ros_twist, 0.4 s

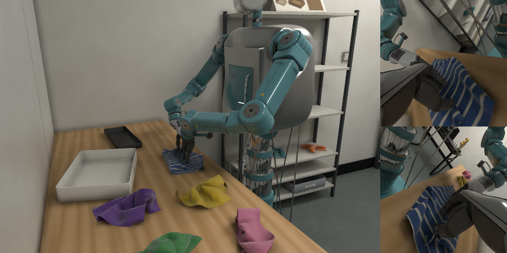R 352 -136 31, 15 0 -99, -10 100 -2, 28, tips 15 25 123, 21 69 125, 4 69 125. L 366 -19 29, 15 -1 -99, 33 94 4, 36, tips 15 -21 124, 21 -72 125, 4 -73 125. Base. Camera 800 1097 532, -36 -89 -29, -92 38 -2

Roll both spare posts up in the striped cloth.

right_twist: {linear: {x: -0.074, y: 0.010, z: 0.046}, angular: {x: 0.00, y: 0.22, z: 0.09}}
right_gripper: {position: 0.038}
right_thumb: {thumb_x: 0.000, thumb_y: -0.009, thumb_z: 0.002}
right_index: {index_x: 0.000, index_y: 0.007, index_z: 0.002}
right_middle: {middle_x: 0.000, middle_y: 0.010, middle_z: 0.003}
left_twist: {linear: {x: -0.071, y: 0.012, z: 0.044}, angular: {x: 0.02, y: 0.23, z: -0.17}}
left_gripper: {position: 0.039}
left_thumb: {thumb_x: 0.000, thumb_y: 0.000, thumb_z: 0.000}
left_index: {index_x: 0.000, index_y: -0.003, index_z: 0.000}
left_middle: {middle_x: 0.000, middle_y: 0.000, middle_z: 0.000}
cmd_vel: {linear: {x: 0.000, y: 0.000}, angular: {z: 0.000}}
